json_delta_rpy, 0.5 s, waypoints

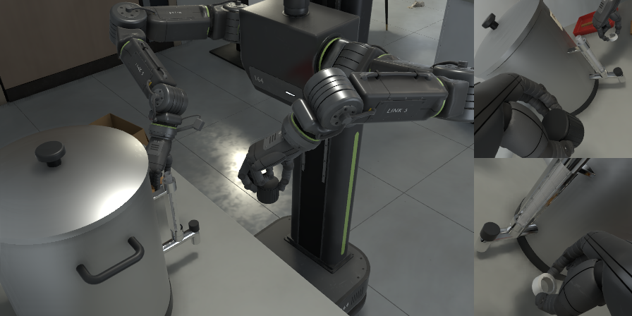R 516 15 149, 0 0 -100, 89 45 0, 11, tips 12 23 104, 13 56 105, 6 37 54, -9 35 48, -18 34 43. L 503 352 342, 0 0 -100, -66 75 0, 31, tips 13 -17 104, 20 -60 105, 5 -61 105, -9 -36 47, -18 -35 43. Base. Camera 957 815 875, -52 -62 -59, -74 67 -4

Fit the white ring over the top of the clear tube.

{"right": {"position": {"x": 18.2, "y": 45.5, "z": 125.2}, "rotation": {"roll": 0.2, "pitch": 0.1, "yaw": 12.7}, "grip": 0.00, "thumb": {"thumb_x": 1.2, "thumb_y": 14.8, "thumb_z": -4.6}, "index": {"index_x": 2.0, "index_y": -15.0, "index_z": -4.8}, "middle": {"middle_x": 0.0, "middle_y": 0.4, "middle_z": -1.3}, "ring": {"ring_x": 0.1, "ring_y": 0.6, "ring_z": -0.4}, "little": {"little_x": -0.1, "little_y": 1.4, "little_z": -1.2}}, "left": {"position": {"x": 0.1, "y": 0.0, "z": 0.1}, "grip": 0.20, "thumb": {"thumb_x": 1.6, "thumb_y": -15.3, "thumb_z": -2.9}, "index": {"index_x": -1.5, "index_y": 9.0, "index_z": -1.8}, "middle": {"middle_x": 0.0, "middle_y": 6.6, "middle_z": -1.7}, "ring": {"ring_x": -0.2, "ring_y": -0.2, "ring_z": -0.1}, "little": {"little_x": 0.3, "little_y": 0.0, "little_z": 0.0}}}
